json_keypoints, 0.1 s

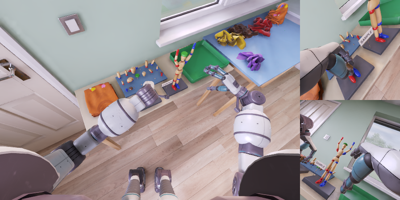R 593 -353 901, 56 66 -50, 33 38 87, 119, tips 21 -14 152, 30 130 154, 6 130 154. L 544 5 790, 4 0 -100, -100 -9 -4, 9, tips 21 -44 152, 34 -74 154, 8 -72 153. Base. Camera 123 1 1506, 47 0 -88, 1 -100 0
{"right": {"points": [526.1, -432.9, 961.3, 570.1, -379.7, 841.0, 615.8, -327.1, 961.3], "thumb": [21.3, -13.6, 151.9], "index": [29.9, 129.7, 153.6], "middle": [5.8, 130.3, 154.5]}, "left": {"points": [539.4, 4.7, 909.6, 529.3, 3.8, 789.2, 558.2, 6.4, 790.3], "thumb": [20.6, -43.6, 152.1], "index": [34.1, -74.4, 154.5], "middle": [7.9, -71.7, 153.4]}, "base": [0.0, 0.0, 0.000]}

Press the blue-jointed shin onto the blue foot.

{"right": {"points": [526.1, -432.9, 961.0, 570.0, -379.7, 840.7, 615.8, -327.1, 961.0], "thumb": [21.2, -13.5, 151.9], "index": [30.0, 129.5, 153.6], "middle": [5.7, 130.2, 154.5]}, "left": {"points": [539.2, 4.5, 909.2, 521.2, 2.9, 788.4, 565.8, 7.0, 790.1], "thumb": [21.6, -35.8, 153.2], "index": [34.0, -82.1, 154.5], "middle": [8.9, -81.6, 154.4]}, "base": [0.0, -0.1, 0.000]}
